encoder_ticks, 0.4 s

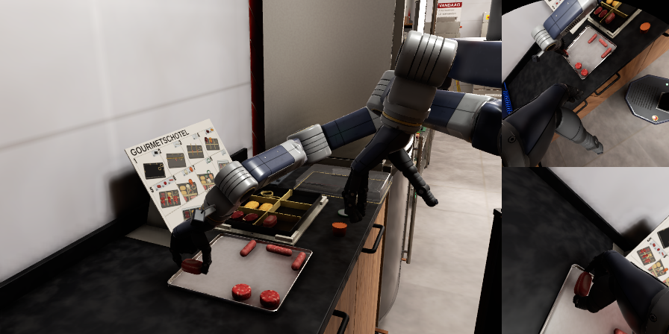R joints -4 70 -73 45 27 -80 81, 662 -22 57, 0 0 -100, 87 -50 0, 32, tips 15 13 124, 15 78 125, 6 44 69, -10 41 61, -21 40 55. L joints -61 97 58 125 -100 -114 -100, 304 187 272, -30 22 -93, -76 53 37, 96, tips 15 12 123, 21 -106 124, 4 -106 125, -13 -107 122, -28 -104 102. Torso joints 670. Base. Camera 567 792 549, -5 -95 -31, -100 6 -3
2004,2840,1219,2565,2356,1140,2971,32,15,13,124,15,78,125,6,44,69,-10,41,61,-21,40,55,1351,3157,2707,3472,911,753,912,96,15,12,123,21,-106,124,4,-106,125,-13,-107,122,-28,-104,102,670,0,0,2048

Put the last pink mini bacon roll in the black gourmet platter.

2298,2759,1146,2934,2369,1187,2765,17,15,17,124,15,74,125,6,44,69,-10,41,61,-21,40,55,1351,3157,2706,3473,910,752,911,96,15,12,123,21,-106,124,4,-106,125,-13,-107,122,-28,-104,102,670,0,0,2048
